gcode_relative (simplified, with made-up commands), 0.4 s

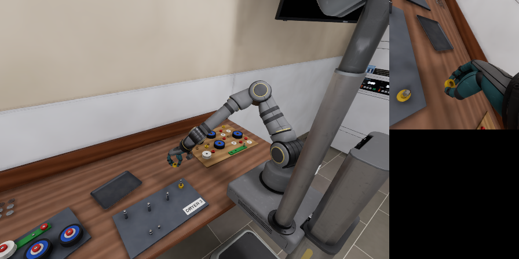R 424 300 924, 1 -1 -100, 80 59 0, 17, tips 13 25 104, 18 55 105, 3 54 104. Base. Camera -183 633 1540, 69 -51 -51, -58 -81 3

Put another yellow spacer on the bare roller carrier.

G91 G1 X-63.9 Y61.6 Z7.4 A-0.1 B-0.1 C1.8 S2.2
